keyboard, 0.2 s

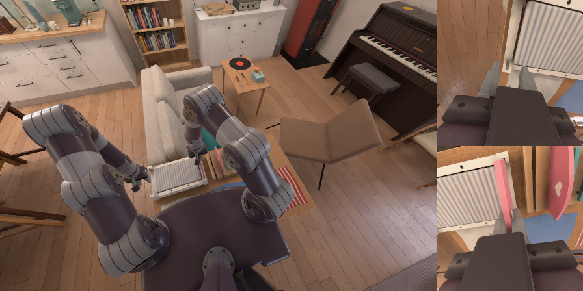R -109 761 378, 0 100 0, 95 0 31, 12. L -389 771 251, 1 100 -1, 95 -1 30, 37. Base. Camera 947, 0 85 52, 100 0 0

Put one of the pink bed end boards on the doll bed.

R> f4 x12
